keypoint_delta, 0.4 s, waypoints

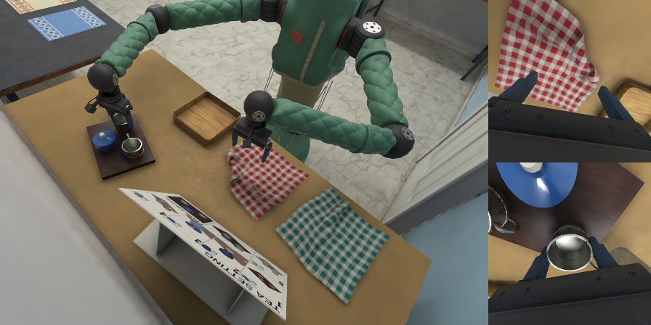R -393 764 697, 1 100 3, -93 0 37, 67. L 102 686 536, 0 100 0, -86 0 51, 110. Base. Camera 1618, 10 81 57, 99 -12 0

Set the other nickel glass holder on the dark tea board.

R499502496493500508510500502 L500500500 B500500500
